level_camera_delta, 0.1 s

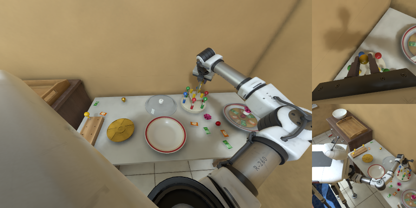R 303 364 595, 33 83 45, 79 2 -62, 25. Base. Head 34 44. Camera 1332, 0 69 72, 100 0 0

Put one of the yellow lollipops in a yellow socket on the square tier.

R500506500500500500495 B500500500
